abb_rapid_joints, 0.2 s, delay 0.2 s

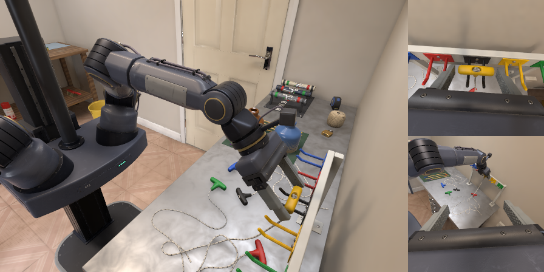R joints -8 -51 -11 114 19 66 107, 245 -246 474, 74 56 -38, 68 -63 38, 110. L joints -46 70 -71 53 45 41 -5, 754 44 259, 71 0 -70, -1 -100 -1, 83. Torso joints 515. Base. Camera 777 -297 601, -46 69 -56, 83 56 2
T_ROB_R: MoveAbsJ [-8.3,-50.9,-10.6,113.8,18.6,66.4,106.9], vmax, fine, tool0;
T_ROB_R: g_MoveTo 110.0;
T_ROB_L: MoveAbsJ [-45.6,69.7,-70.9,53.3,45.1,41.1,-4.7], vmax, fine, tool0;
T_ROB_L: g_MoveTo 82.7;
Set_torso [514.9];
Set_base [0.0,0.0,0.0];

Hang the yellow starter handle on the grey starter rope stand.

T_ROB_L: MoveAbsJ [-46.5,69.0,-71.1,54.4,44.9,41.0,-4.8], vmax, fine, tool0;
Set_base [0.1,0.0,0.0];
